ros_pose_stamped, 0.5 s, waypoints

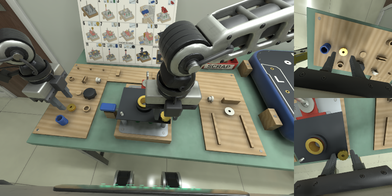R 282 -46 107, 0 0 -100, 0 -100 0, 40. L 354 295 57, 0 0 -100, 100 -7 0, 41. Base. Head 2 55. Camera 112 2 432, 57 2 -82, 3 -100 0
right_pose: {position: {x: 0.2815, y: -0.0463, z: 0.1075}, orientation: {x: 1.000, y: 0.000, z: 0.001, w: 0.001}}
right_gripper: {position: 0.0402}
left_pose: {position: {x: 0.3544, y: 0.2954, z: 0.0569}, orientation: {x: -0.732, y: -0.681, z: 0.002, w: 0.001}}
left_gripper: {position: 0.0414}
base: {forward: 0.0000, left: 0.0000, turn_left: 0.000}
head: {pan: 0.028, tilt: 0.960}

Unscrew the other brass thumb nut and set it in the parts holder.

right_pose: {position: {x: 0.2820, y: -0.0463, z: 0.1066}, orientation: {x: 0.965, y: -0.261, z: 0.001, w: 0.000}}
right_gripper: {position: 0.0030}
left_pose: {position: {x: 0.3544, y: 0.2955, z: 0.0568}, orientation: {x: -0.732, y: -0.682, z: 0.002, w: 0.000}}
base: {forward: -0.0006, left: -0.0001, turn_left: 0.000}
head: {pan: 0.030, tilt: 0.958}
